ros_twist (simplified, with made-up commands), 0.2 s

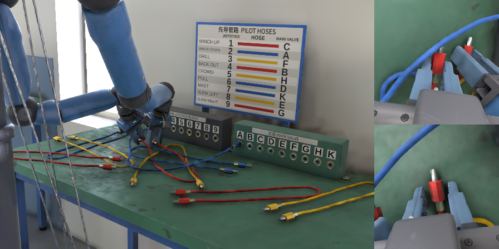R 598 81 16, 11 32 -94, 94 -33 0, 34. L 516 85 42, 52 12 -85, 85 -22 48, 17. Base. Camera -580 -989 495, 77 59 -25, 61 -79 2

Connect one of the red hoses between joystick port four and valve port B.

right_twist: {linear: {x: 0.002, y: 0.000, z: -0.001}, angular: {x: 0.00, y: 0.00, z: 0.00}}
right_gripper: {position: 0.000}
left_twist: {linear: {x: 0.000, y: 0.000, z: 0.000}, angular: {x: 0.00, y: 0.00, z: 0.00}}
left_gripper: {position: 0.000}
cmd_vel: {linear: {x: 0.000, y: 0.000}, angular: {z: 0.00}}
